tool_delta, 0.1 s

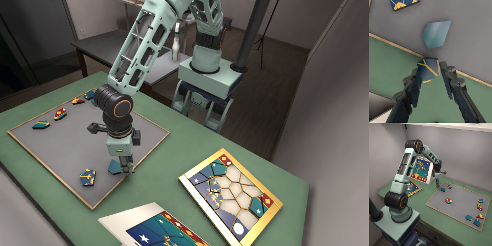R -138 551 318, 0 100 0, -11 0 99, 36. Base. Camera 628, 8 71 70, 99 -11 0

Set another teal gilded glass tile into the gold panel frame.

R448485499500499501495 B500500500
